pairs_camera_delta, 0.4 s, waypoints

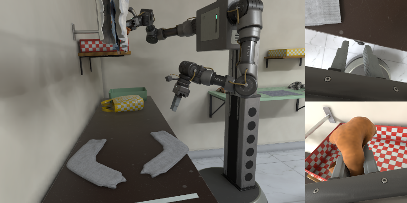R -209 -470 1346, -75 44 -50, -60 -14 78, 21. L 106 33 1078, -33 93 14, -13 -19 97, 28. Base. Camera 1162, -4 -98 -20

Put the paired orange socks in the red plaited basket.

R: position x=-80 y=+6 z=+20 rotation rx=+6.6 ry=+1.3 rz=-8.4 grip=-1 | L: position x=+1 y=+0 z=+0 | base forward=+0 left=+0 turn_left=+0.0
